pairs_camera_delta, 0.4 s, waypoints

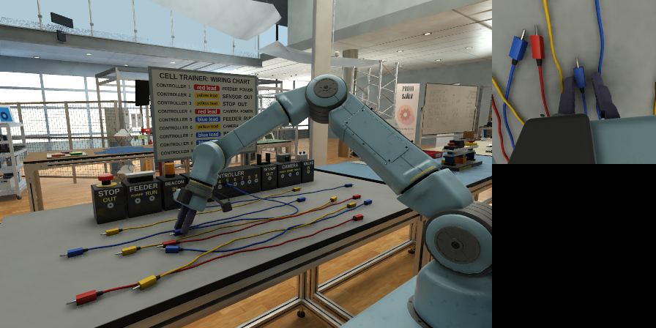R -156 162 701, -35 93 -14, -63 -12 77, 25. Base. Camera 293, -1 -99 -17

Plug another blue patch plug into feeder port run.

position x=+0 y=+0 z=+0 grip=-25
